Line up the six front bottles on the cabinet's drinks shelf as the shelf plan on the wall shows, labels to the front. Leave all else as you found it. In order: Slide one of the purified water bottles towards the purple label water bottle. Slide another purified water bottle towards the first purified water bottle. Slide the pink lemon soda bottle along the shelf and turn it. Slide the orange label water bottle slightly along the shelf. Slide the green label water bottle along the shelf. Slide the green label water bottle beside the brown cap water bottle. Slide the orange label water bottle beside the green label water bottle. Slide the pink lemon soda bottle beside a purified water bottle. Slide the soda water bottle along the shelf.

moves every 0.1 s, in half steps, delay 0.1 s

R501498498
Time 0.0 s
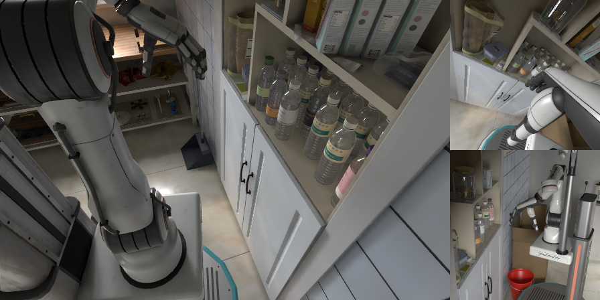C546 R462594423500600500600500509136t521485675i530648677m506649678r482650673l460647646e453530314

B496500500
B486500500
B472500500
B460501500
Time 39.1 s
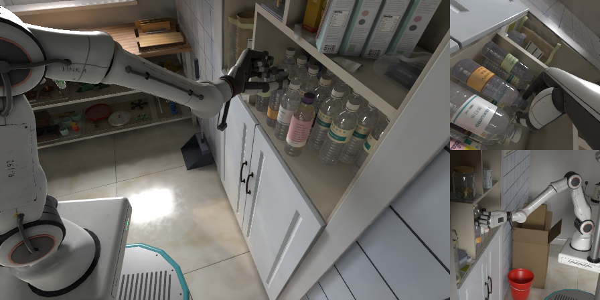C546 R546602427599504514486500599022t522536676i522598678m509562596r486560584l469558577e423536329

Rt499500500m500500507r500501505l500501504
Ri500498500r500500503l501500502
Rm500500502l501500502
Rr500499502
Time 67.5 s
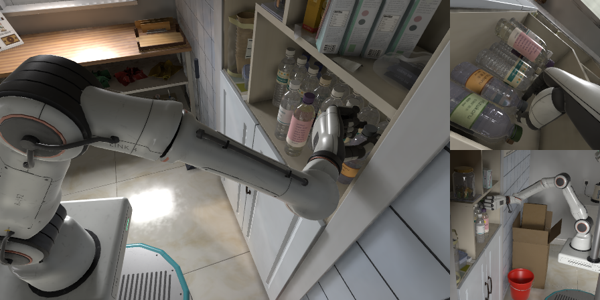C546 R588602363595504531469500595017t521539676i522591678m510564589r486561579l469560573e447545309

R498498499t500498500i499504500m499499508r500498504l501496506
Rm499501507r500498508l501498506
Rm499501506r500500506l500500505
Rm500500503r499500505l501500505
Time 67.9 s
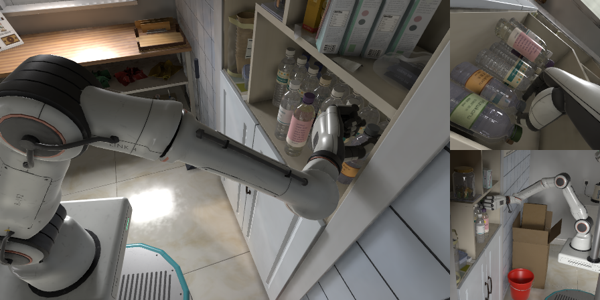C546 R588603363595504531469500595022t521536676i521597678m509563599r486558589l469556581e447545309

Rm500500503r500500503l500500502
R496496500m500500503r500500503l500500502
Rm500500503r500499502
Rm500500503r500499502l501500501
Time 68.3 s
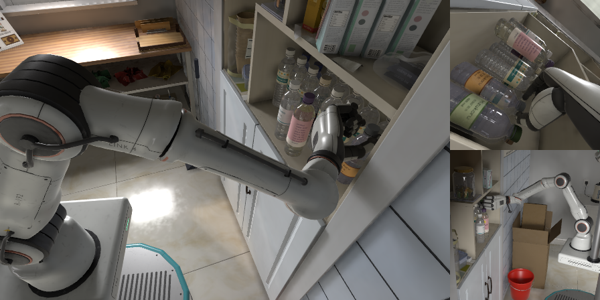C546 R588602363595504531469500595022t521537676i521597678m509563603r486558593l469556584e447545309

hold
Rm500499502
R485498499t501494501i500506500
R463496497500502500500t501492501i500507500
R432492500500504500500t500494500i500506500
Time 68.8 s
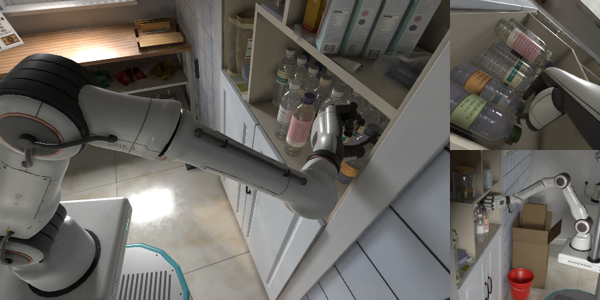C546 R587602363595504531469500595023t521535676i522598678m509562605r486557594l470556584e446544309

R408490506500508500500
R397492517500508500500t500499500
R399494531500508500500
R409494545500508500500
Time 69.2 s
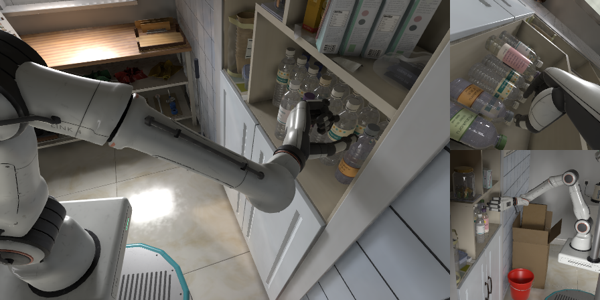C546 R567601366597503526474500597032t521529677i522604678m509562606r486557594l470556584e426534310

R414492558499508502500
R425492568499508502500
R442492576500508500500
R460494573500508500500
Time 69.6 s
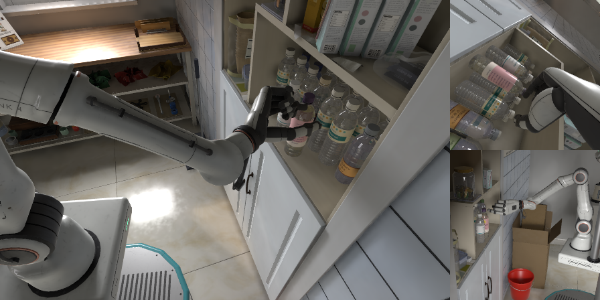C546 R551599377598504519481500598033t521529677i522604678m509562606r486557594l470556584e414531312

R474494559500506500500
R485494539500502500500
R494496515500500500500
hold
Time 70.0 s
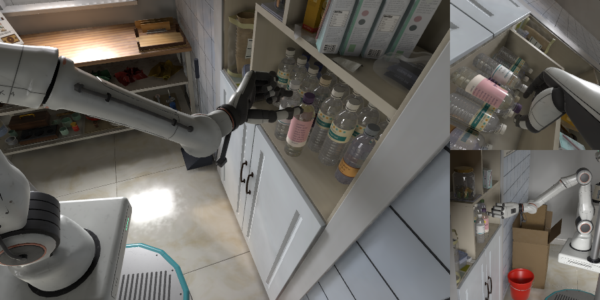C546 R545599390599504514486500599033t521529677i522604678m509562606r486557594l470556584e410531313

hold
hold
hold
R501498498
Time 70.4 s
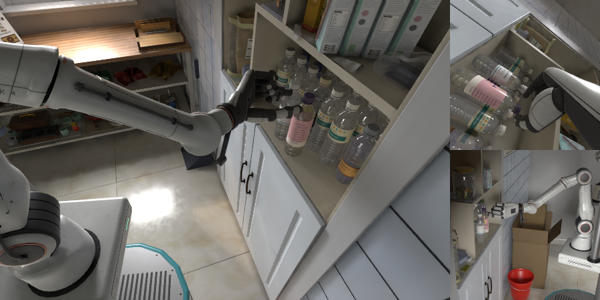C546 R545599390599504514486500599033t521529677i522604678m509562606r486557594l470556584e410531313

hold
R501498498
hold
R499498497
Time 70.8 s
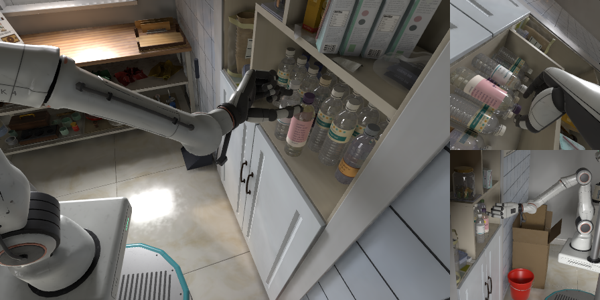C546 R545598390599504514486500599033t521529677i522604678m509562606r486557594l470556584e410531313

hold
R509498499t500506500i500494500
R525498501
R539498504t500506500i500494500
R543498505t500505500i500494500
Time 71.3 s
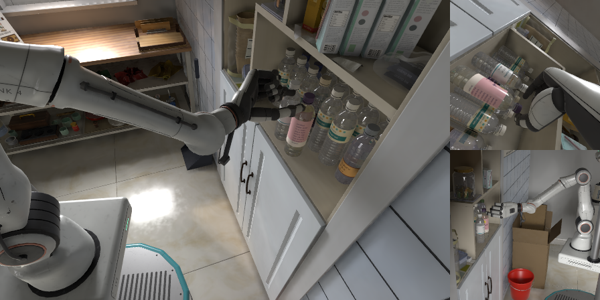C546 R548598391599504514486500599026t522533677i522600678m509562605r486557594l470556584e412531314

R535498503t500505500i500494500
R523498500t500505500i500494500
R511498500t500505500i500494500
Rt499505500i499499500
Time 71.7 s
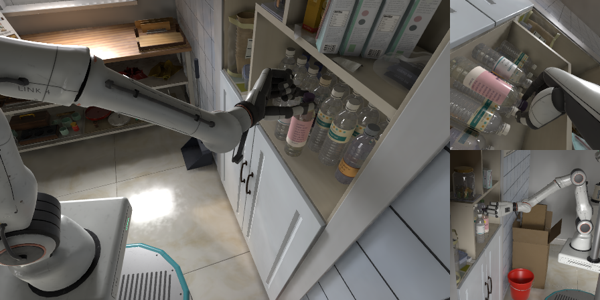C546 R556599392599504514486500599015t522540677i522592679m509562605r486557594l470556584e419533317

Rt499505500
Rt500504498i501493498
Rt502512496i503482495m500500496r500500497l500500497
Rt502520494i504474492m500499495r500500496l501500496
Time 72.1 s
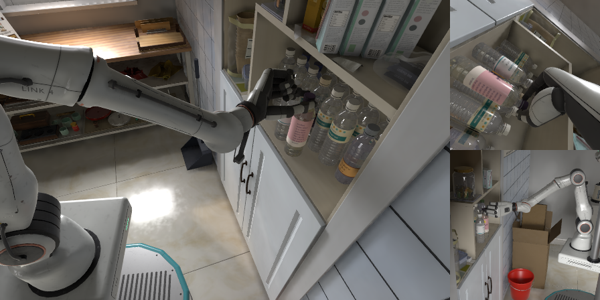C546 R557599392599504514486500599011t521543676i522590678m509562605r486557594l470556584e419533317

Rt502524492i504474491m500500495r500500496
Ri504476492m500500495r500500496l501501496
Rm500500495r500500496
Rm500500496r500501496l501501497
